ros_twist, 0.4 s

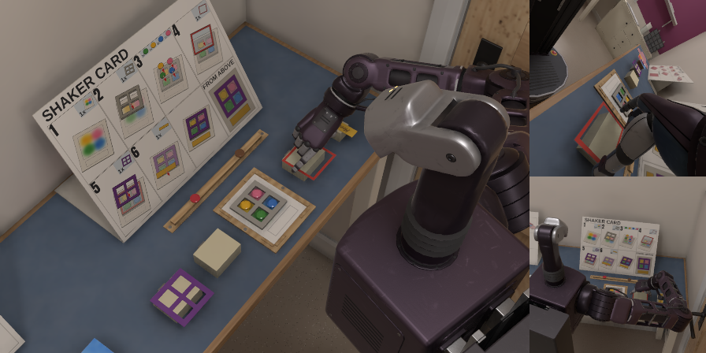R 458 -198 51, 27 8 -96, -27 96 1, 61, tips 12 -11 103, 13 89 103, 5 36 62, -8 34 55, -18 34 49. Base. Camera -141 367 1150, 45 -34 -82, -60 -80 0

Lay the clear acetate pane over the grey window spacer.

twist: {linear: {x: 0.000, y: -0.001, z: -0.038}, angular: {x: 0.00, y: 0.00, z: 0.00}}
gripper: {position: 0.060}
thumb: {thumb_x: 0.000, thumb_y: 0.000, thumb_z: 0.000}
index: {index_x: 0.000, index_y: 0.000, index_z: 0.000}
middle: {middle_x: 0.000, middle_y: 0.000, middle_z: 0.000}
ring: {ring_x: 0.000, ring_y: 0.000, ring_z: 0.000}
little: {little_x: 0.000, little_y: 0.000, little_z: 0.000}
cmd_vel: {linear: {x: 0.000, y: 0.000}, angular: {z: 0.000}}
